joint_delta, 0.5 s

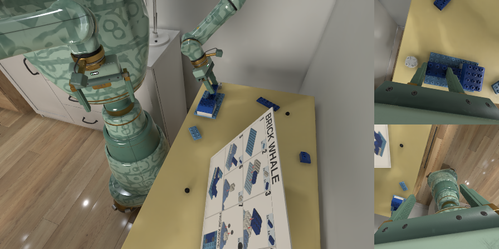R joints 93 5 -96 117 -126 102 -100, 283 35 272, 0 0 -100, 0 -100 0, 110. L joints -27 80 -65 132 1 -87 -1, 59 416 53, 26 36 -90, 81 -58 0, 46. Torso joints 399. Base. Camera 766 149 646, -66 13 -74, 26 96 -7

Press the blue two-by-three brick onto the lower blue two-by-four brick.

R500499500498501500499500 L504488501485498509492490 B500500500
